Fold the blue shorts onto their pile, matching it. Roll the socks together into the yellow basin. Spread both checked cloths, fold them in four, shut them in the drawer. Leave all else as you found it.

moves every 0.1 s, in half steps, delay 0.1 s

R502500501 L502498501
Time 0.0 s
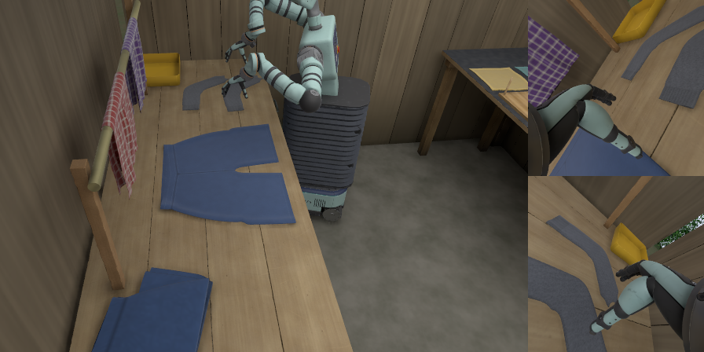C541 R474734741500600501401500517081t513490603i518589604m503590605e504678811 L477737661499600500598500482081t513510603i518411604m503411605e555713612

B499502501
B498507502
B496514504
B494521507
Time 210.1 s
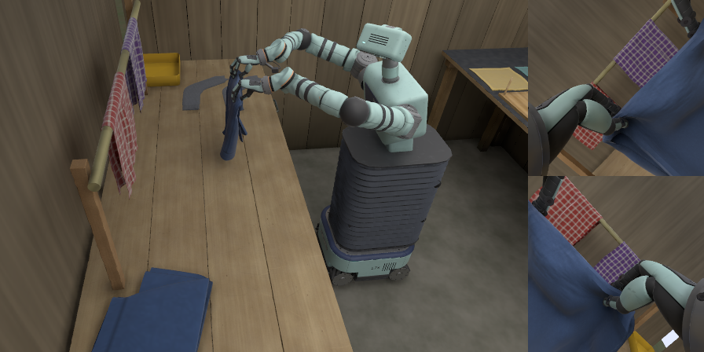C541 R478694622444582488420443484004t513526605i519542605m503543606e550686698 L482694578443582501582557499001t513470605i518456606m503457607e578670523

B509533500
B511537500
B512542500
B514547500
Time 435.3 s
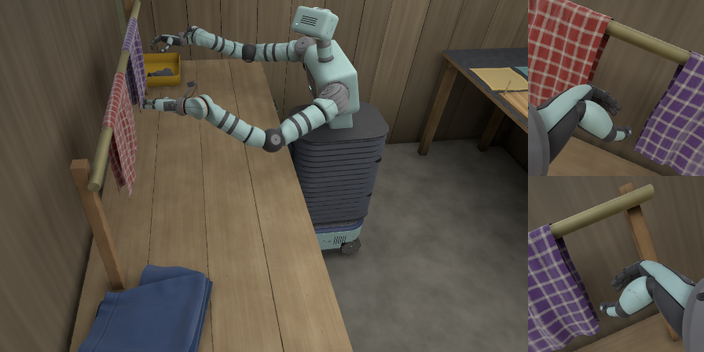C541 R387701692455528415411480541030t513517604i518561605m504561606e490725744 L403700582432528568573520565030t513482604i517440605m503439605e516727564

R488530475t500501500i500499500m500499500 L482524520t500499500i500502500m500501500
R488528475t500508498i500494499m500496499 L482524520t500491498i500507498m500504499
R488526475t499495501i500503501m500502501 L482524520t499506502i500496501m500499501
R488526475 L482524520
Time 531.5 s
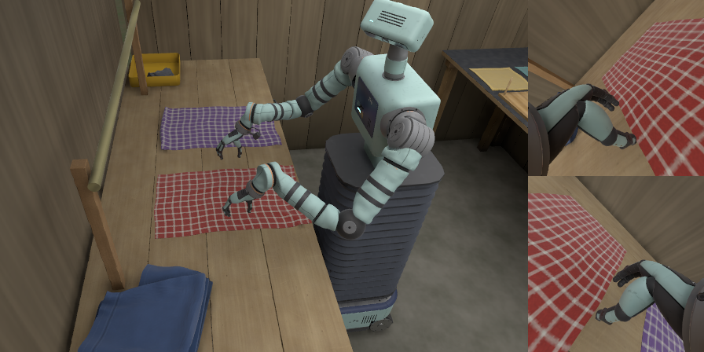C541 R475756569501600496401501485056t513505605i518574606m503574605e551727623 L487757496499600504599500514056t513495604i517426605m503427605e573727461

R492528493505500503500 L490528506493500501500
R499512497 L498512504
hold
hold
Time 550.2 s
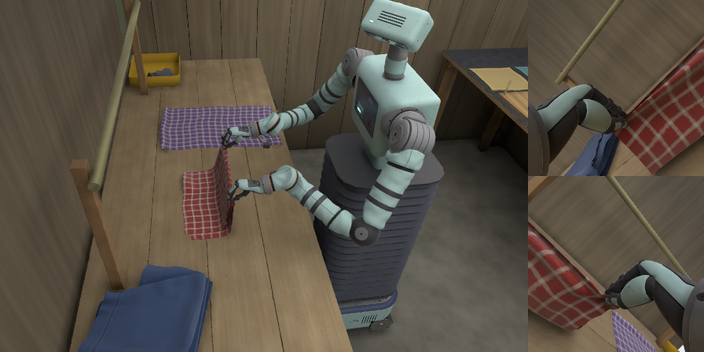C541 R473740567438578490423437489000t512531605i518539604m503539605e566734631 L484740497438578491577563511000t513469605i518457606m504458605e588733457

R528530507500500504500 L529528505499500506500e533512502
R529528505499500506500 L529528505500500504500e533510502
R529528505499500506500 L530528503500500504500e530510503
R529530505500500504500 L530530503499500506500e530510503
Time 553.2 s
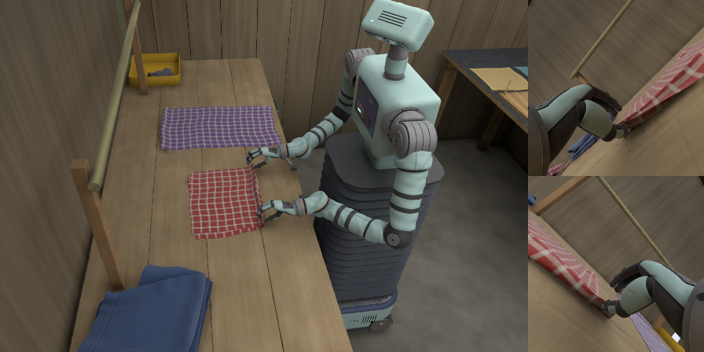C541 R499763571429570489431428490031t513518604i518562605m504561605e595739634 L510764500429569489569572510030t512482604i518439605m504439605e613738460

Ri500499500
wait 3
R502500501 L503500499
hold
R504500502
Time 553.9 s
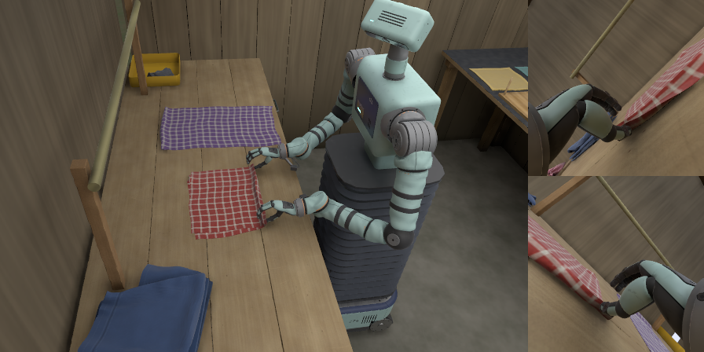C541 R499763571429570489431428490031t513517604i518561605m504561605e595739634 L510764500429569489569572510031t513482604i518439605m503439605e614738460

L502500501
hold
R503502499 L503500499
L503500499
R502500501
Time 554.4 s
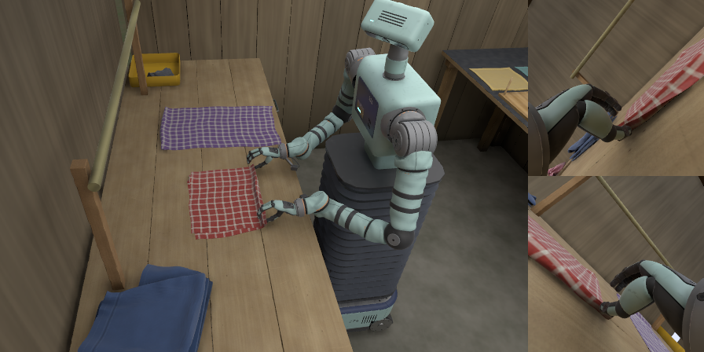C541 R500763571429570489431428490031t513517604i518561605m504561605e595739634 L510764500429569489569572510031t513482604i518439605m503439605e614738460

L502500501
R502500501
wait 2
R510500503 L512500500
R521498507501500498500 L523498499501500498500
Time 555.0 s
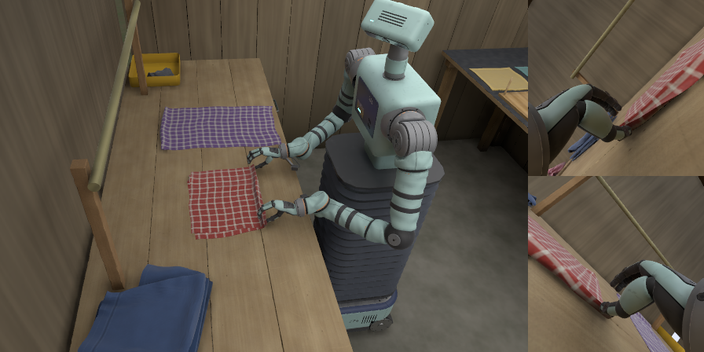C541 R500763571429570489431428490031t513517604i518561605m504561605e596739634 L511764500429569489569572510031t513482604i518439605m503439605e615738460

R531492510502500496500 L534492501500500496500e523494488
R535486510500500496500 L537486500501500494500
R530482512500500491500 L531482497501500489500
R521476512502502485500 L523476496502500485500
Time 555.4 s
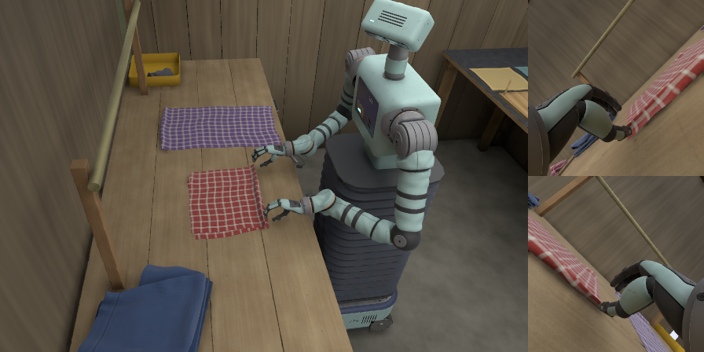C541 R507761574431572490429431489031t513517604i518561605m504561605e602737638 L518761500432572490572569511031t513482604i518439605m503439605e620737457

R512466511503502481500e493492521 L516468495503500481500
R509458509504500477500 L511460492503500479500
R505458507505500475500 L506458494504500477500
R502460505505500475500 L502458496505500475500
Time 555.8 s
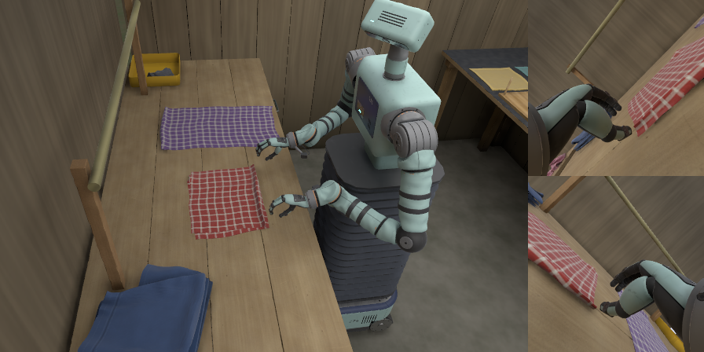C541 R510754576443582492419443488031t513517604i518561605m504561605e599736641 L522754499443582491581558512031t512482604i518439605m503439605e621736455

R498462504503500474500 L501462498505500475500
R497464501503500474500 L498464499505500475500e467506509
R496466500504500477500 L496466498505502475500
R495468502504500477500 L495466497503502474500
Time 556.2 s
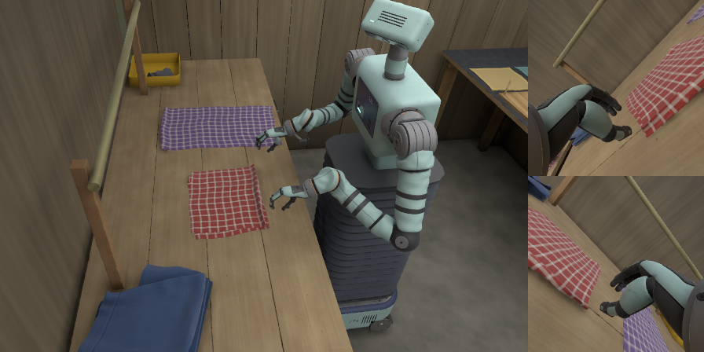C541 R510746577460591494410459487031t513517604i518561605m504561605e592737638 L522746498459591494590541514031t512482604i518439605m503439605e614738458

R493468501503500474500e456510464 L495466497502500476500
R491468500503500474500e452512455 L492468498504500477500
R491468500505500475500e453512444 L489468499505500475500
R489470499505500475500 L488470498505500475500
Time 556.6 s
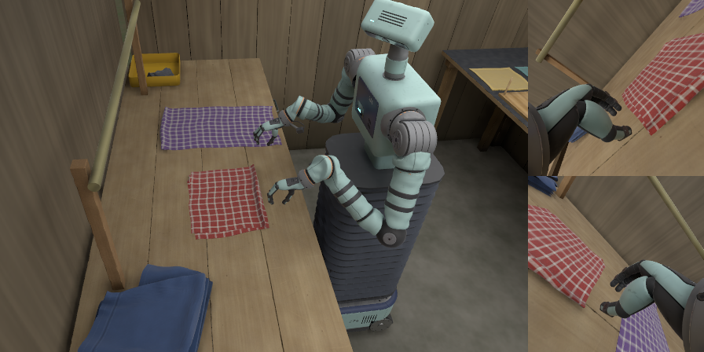C541 R508739577477597496404477486031t513517604i518561605m504561605e582739628 L521739497477597497596523514031t512482604i518439605m503439605e604740467

R485472498505500475500 L486472497503500474500e435502551
R483474498504500477500e444498440 L486474497502500476500e432494540
R486478497503500481500e449492460 L485478498502500480500e444492531
R489484499503500486500e463490473 L488484498502500488500e460492523
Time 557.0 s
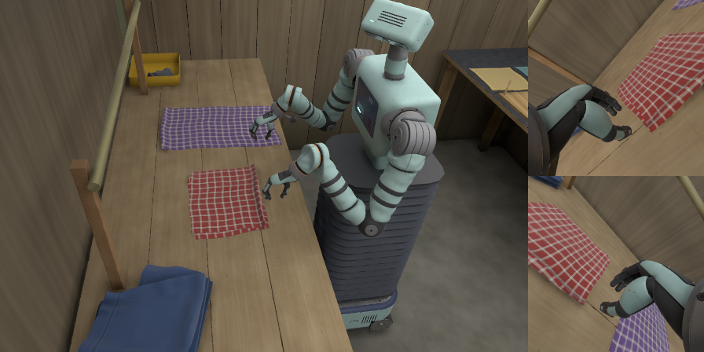C541 R506733577495600499401495485031t513517604i518561605m504561605e571739616 L518733497495600500599505514031t512482604i518439605m503439605e591740476

R496492500 L496490500501500494500e480496512
hold
L503500499
R502500501
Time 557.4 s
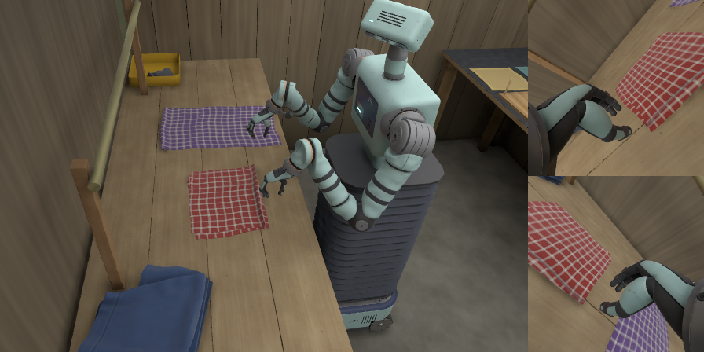C541 R505731577500600500401500485031t513517604i518561605m504561605e569739614 L517731497500600501599500514031t512482604i518439605m503439605e588739477

hold
hold
B499498502
B497494510
B494487520
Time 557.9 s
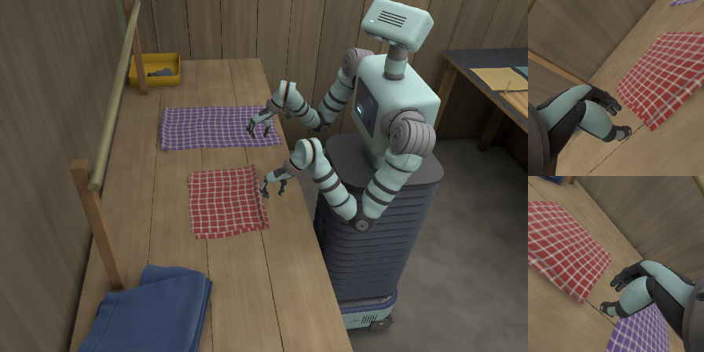C541 R504731577500600500401500485031t513517604i518561605m504561605e568739615 L517732496500600501599500515031t512482604i518439605m503439605e589739478

R503500504500500500500 B491479531
B488473541
R503500506 B486467549
B484461557
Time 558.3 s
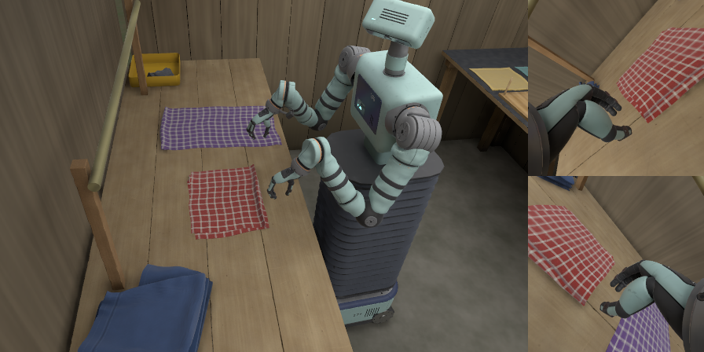C541 R505731576500600500403500474031t513517604i518561605m504561605e564739621 L526732497500600501597500525031t512482604i518439605m503439605e601739488

B482457565
B481453571
B480450574
B479448577
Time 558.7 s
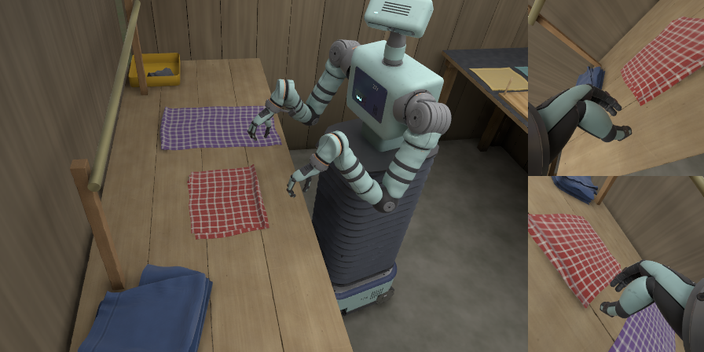C541 R506731574500600500410500455031t513517604i518561605m504561605e554739631 L542731501499600501590500544031t512482604i518439605m503439605e618739508

R499500502 B479447578
B479447578
B479448577
B480450574
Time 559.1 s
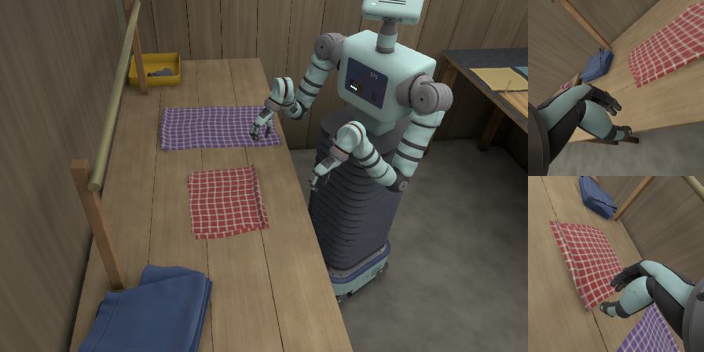C541 R507731573500600500424500436031t513517604i518561605m504561605e540739639 L560731511499600500577500564031t512482604i518439605m503439605e632739535

B481454569
B483458563
B485463556
B486468548
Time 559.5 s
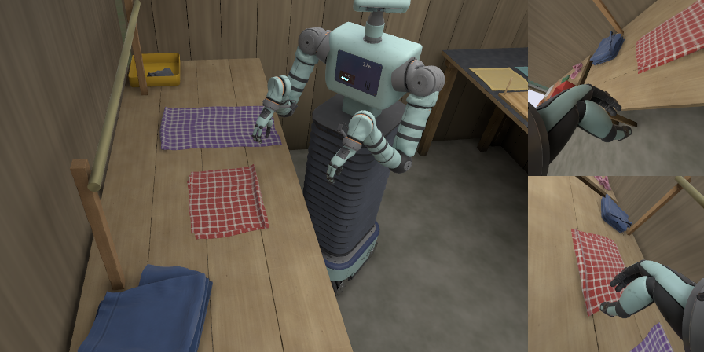C541 R509731572500600500438500421031t513517604i518561605m504561605e528739643 L573731522499600500562500578031t512482604i518439605m503439605e638739559

B488474539
B491481529
B495488519
B498495508
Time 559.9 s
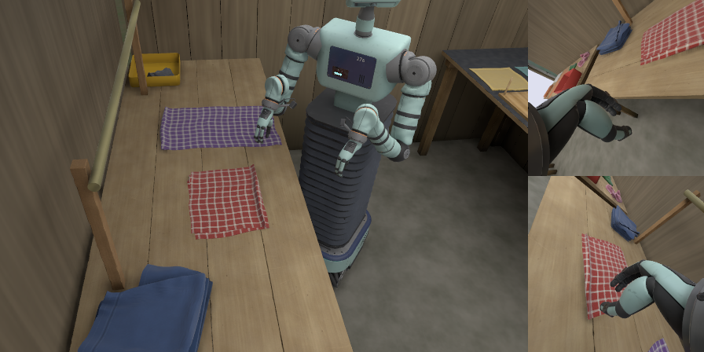C541 R509731571500600500447500415031t513517604i518561605m504561605e522739644 L579731529500600500553500585031t512482604i518439605m503439605e640739571

hold
hold
hold
hold
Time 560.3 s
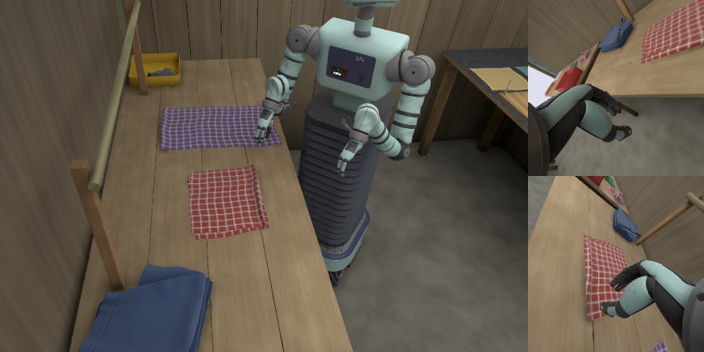C541 R510731570500600500448500415031t513517604i518561605m504561605e522739644 L579732528499600500553500585031t512482604i518439605m503439605e640739571

hold
hold
hold
R502504501e484500505 L502504501e510500485
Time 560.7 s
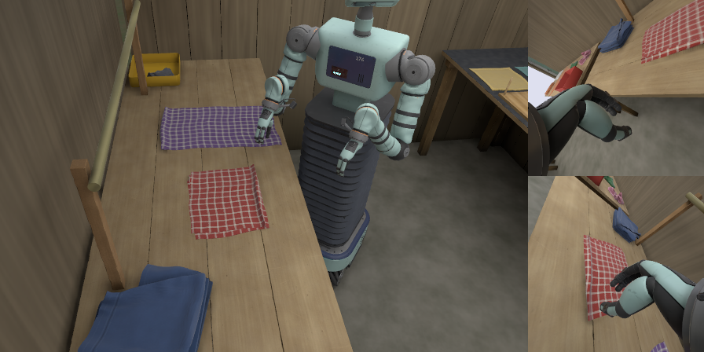C541 R510731571500600500448500415031t513517604i518561605m504561605e522739644 L579731529500600500553500585031t512482604i518439605m503439605e640739571

R502518501e470510509 L502518501e532504458
R499536502e480530503 L500536500e528522461
R500548500e494546499 L500548500e510542482
R500550500501500498500e499550497 L500550500e498550495
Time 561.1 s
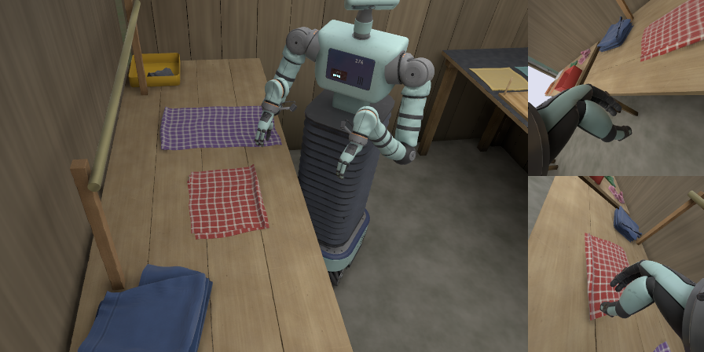C541 R510737571500600500448500415031t513517604i518561605m504561605e518744645 L579737529500600500553500585031t512482604i518439605m503439605e645744565

R499542502e502548492 L500542500e492548498
R501528503e507548483 L501528503e479548500
R502510501499500502500e506530485 Le481530501
Re504508493
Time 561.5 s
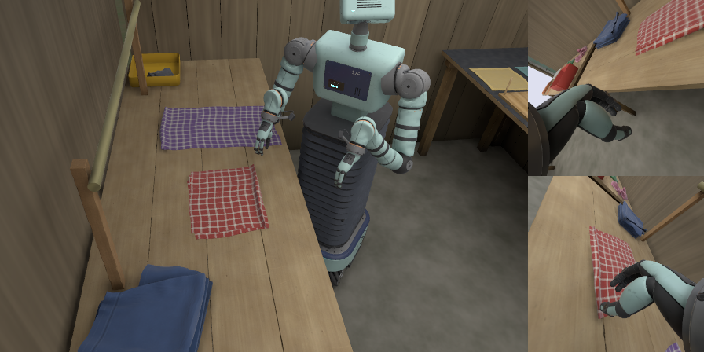C541 R510746571501600500448501415031t513517604i518561605m504561605e519754642 L579746529499600500553500585031t512482604i518439605m503439605e642753565

hold
hold
hold
R487502495500496500500t500498500i500502500m500502500 L483500502500498500500t500502500i500498500m500498500e490496485
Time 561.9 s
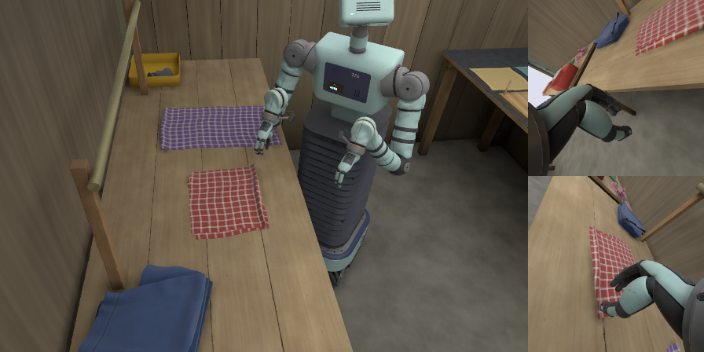C541 R510745571500600500448500415031t513517604i518561605m504561605e519753643 L579745529499600500553500585031t512482604i518439605m503439605e642753565

R471500486500490500500t500493500i500508500m500508500 L459500505500494500500t500507500i500493500m500493500e475490475
R455500478500484500500t500491500i500509500m500509500 L437502506500490500500t500509500i500491500m500491500e460482469
R442500473498482499500i500507500 L422500509500490500500m500493500e451472457
R440500469498480499500 L417500509500488500500e446466452
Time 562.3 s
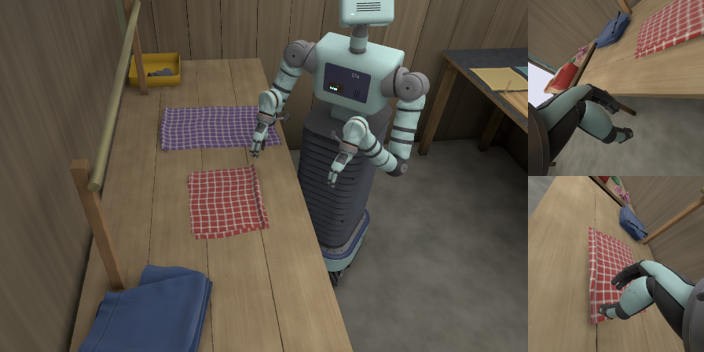C541 R502745567500600500456500410045t513511604i518568605m503569605e509749642 L569745530500600500548500588045t512489605i518432605m503432605e634749558

R441500465499478502500 L418500507500488500500e445462456
R442500464499478502500 L423500508500488500500e445460458
R442500464498480499500 L424500509499488502500e444456460
R443500462498480499500 L424500509499488502500e445452463
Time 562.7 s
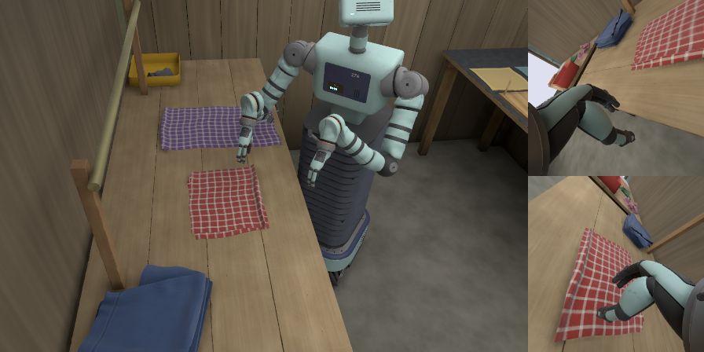C541 R489745559500600500471500404049t513508604i518570605m503570605e500743639 L551745531501600500540500592049t512491605i518430605m503430605e621740549

R446500461499480502500 L427500508502488501500e443446466
R447500459499480502500 L430500507502488501500e446442470
R447500459497480501500 L431498505501488503500e444440474
R450500459497478501500 L433498506501488503500e444436478
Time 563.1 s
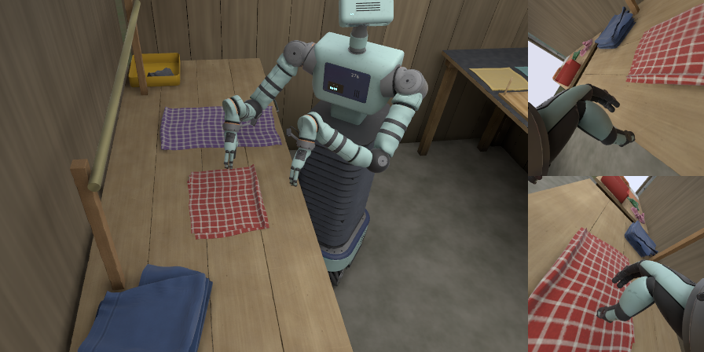C541 R476745550501600500486500401049t513508604i518570605m503570605e495737633 L534746533501600500531500595049t512491605i518430605m503430605e608728543

R451502457499478502500 L434500507501488503500e443436487
R452502455499480502500 L438500505500488500500e443446505
R452502455499480502500 L440500506500488500500e441458520
R452502455499482502500 L440500506501490503500
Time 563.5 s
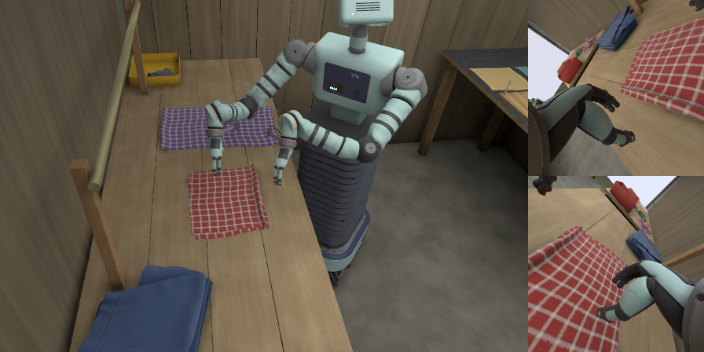C541 R465746540501600500502500400049t513508604i518570605m503570605e490728623 L520746533501600500522500598049t512491605i518430605m503430605e595716544

R454504454500484500500 L440504506501492503500
R456512451500490500500 L443514508e451450528
R459522450 L449522506e455444523
R469522458 L461520504501500503500e462454523
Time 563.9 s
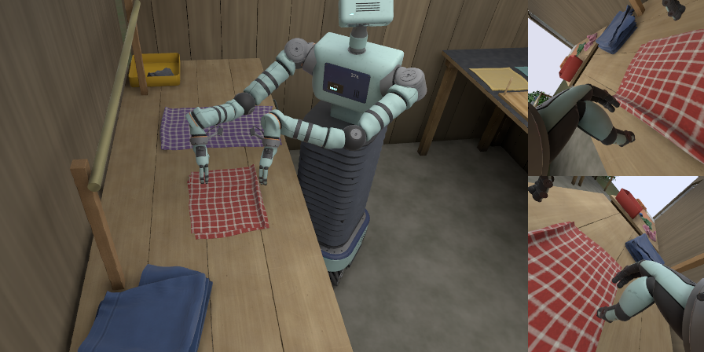C541 R454748529502600500511500401049t513508604i518570605m503570605e489713609 L507748534501600500517500599049t512491605i518430605m503430605e584706550

R481518469 L474516502e472470521
R493510484 L487508502e487486511
hold
hold
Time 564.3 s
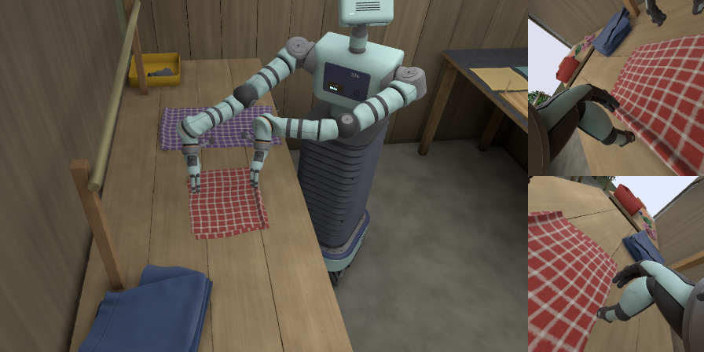C541 R450751524501600500511500401049t513508604i518570605m503570605e490705603 L502751535500600500517500599049t512491605i518430605m503430605e580702553

hold
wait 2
R504498502
R506498501 L503500499
hold
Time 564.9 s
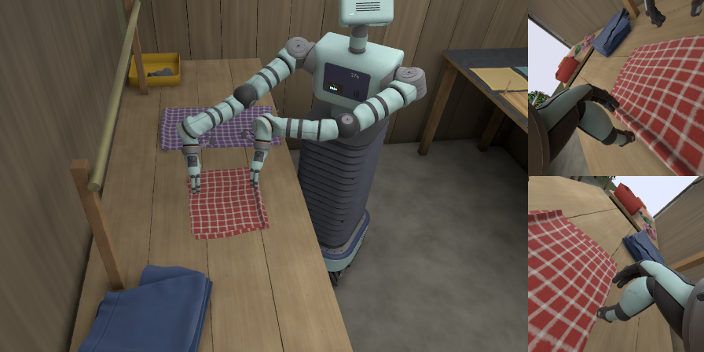C541 R450751524501600500511500401049t513508604i518570605m503570605e490705603 L501751535500600500517500599049t512491605i518430605m503430605e581702553

R504498502
hold
hold
R504504502 L504504502e497492494
R504516502e500526500 L504516502e494484485
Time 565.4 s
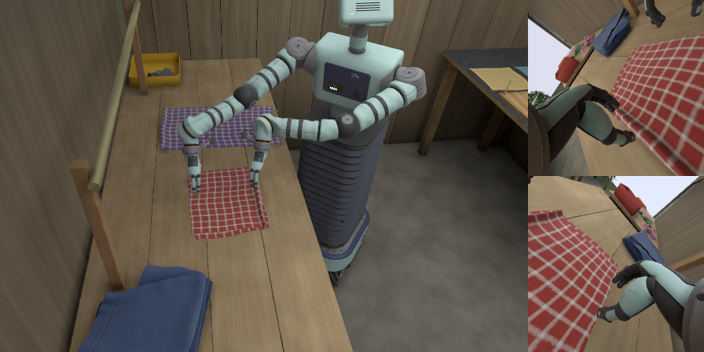C541 R450751524501600500511500401049t513508604i518570605m503570605e490706604 L502751534500600500517500599049t512491605i518430605m503430605e581701552

R502530501e498548499 L502526501e489484478
R502536501e496560500 L500532500e486484476
R502532501e493562501 L501532498e488498480
R502520501e493548501 L503520499500498500500e494510483
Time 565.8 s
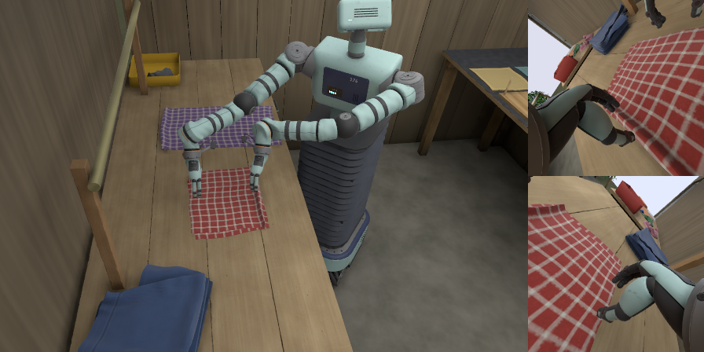C541 R450758524501600500511500401049t513508604i518570605m503570605e489718604 L501758534500600500517500599049t512491605i518430605m503430605e578699547

Re495528502 Le497510489
R504494502
R504494502
hold
